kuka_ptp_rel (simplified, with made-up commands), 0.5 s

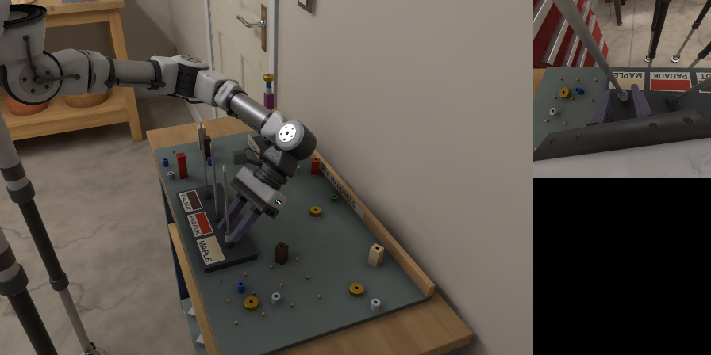R joints -25 73 94 96 60 90 92, 553 -263 66, -70 -20 -68, -28 96 0, 32. Torso joints 664. Base. Camera 390 -927 685, 28 76 -58, 94 -34 0

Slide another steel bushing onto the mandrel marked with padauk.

PTP_REL {A1 3.44, A2 1.37, A3 -3.77, A4 -8.55, A5 -1.75, A6 -2.06, A7 -3.60}
